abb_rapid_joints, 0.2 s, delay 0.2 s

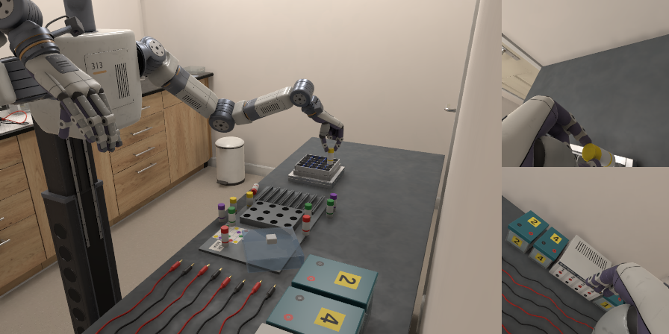R joints 102 87 -71 123 -95 85 -144, 444 -375 423, 0 0 -100, 100 0 0, 96, tips 15 -12 123, 21 106 124, 4 106 125, -13 107 122, -28 104 102. L joints 32 35 -7 84 12 -84 38, 625 472 153, 0 0 -100, -77 -64 0, 6, tips 15 -32 124, 15 -63 125, 7 -44 65, -9 -41 58, -21 -40 53. Torso joints 825. Base. Camera 985 -832 632, -42 82 -38, 89 45 -1
T_ROB_R: MoveAbsJ [101.6,86.6,-71.5,122.9,-95.0,85.0,-143.7], vmax, fine, tool0;
T_ROB_R: g_MoveTo 96.0;
T_ROB_R: Set_thumb [15.0,-12.0,123.1];
T_ROB_R: Set_index [21.1,105.6,124.2];
T_ROB_R: Set_middle [4.0,106.3,125.3];
T_ROB_R: Set_ring [-12.5,106.7,121.6];
T_ROB_R: Set_little [-28.1,104.4,102.2];
T_ROB_L: MoveAbsJ [31.6,35.0,-7.0,84.3,12.3,-84.2,38.5], vmax, fine, tool0;
T_ROB_L: g_MoveTo 6.3;
T_ROB_L: Set_thumb [15.2,-32.3,124.2];
T_ROB_L: Set_index [15.2,-63.0,125.1];
T_ROB_L: Set_middle [6.7,-44.1,65.0];
T_ROB_L: Set_ring [-9.5,-40.8,57.5];
T_ROB_L: Set_little [-21.2,-40.0,52.6];
Set_torso [824.9];
Set_base [0.0,0.0,0.0];

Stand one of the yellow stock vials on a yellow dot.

T_ROB_L: MoveAbsJ [23.1,43.5,2.7,84.2,20.7,-78.3,31.5], vmax, fine, tool0;
T_ROB_L: g_MoveTo 0.0;
T_ROB_L: Set_thumb [16.2,-45.1,120.3];
T_ROB_L: Set_index [17.1,-50.3,121.3];
T_ROB_L: Set_middle [6.7,-45.1,62.3];
T_ROB_L: Set_ring [-10.5,-41.9,56.2];
T_ROB_L: Set_little [-21.2,-41.0,51.1];
